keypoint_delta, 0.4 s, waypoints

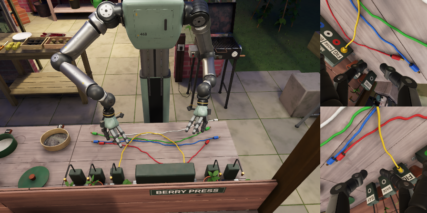R -275 919 710, -3 95 -32, 82 -16 -55, 27, tips 0 -23 145, 23 102 129, 0 22 147, -23 101 131. L 223 922 772, -6 82 -57, 67 46 58, 28, tips 0 23 145, 23 -102 129, 0 -23 147, -23 -103 129. Base. Camera 1037, 0 69 73, 100 1 0

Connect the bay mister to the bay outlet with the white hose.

R495510543472500539452506506t500499500i500500500m500501500r500502498 L530519589523499504554485479t500501500i500500500m500500500r500500500 B500500500
